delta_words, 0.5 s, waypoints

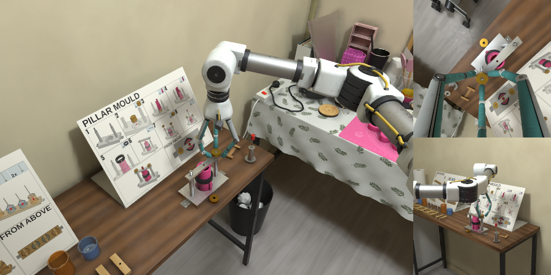R 31 672 711, 0 100 0, -87 0 49, 35, tips 0 -24 199, 20 12 199, -21 12 200. Base. Camera 798, 0 65 76, 100 0 0

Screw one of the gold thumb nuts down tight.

R left 1 near 1 tipaway 0 close 25t500521495i477486492m526485491 B500500500
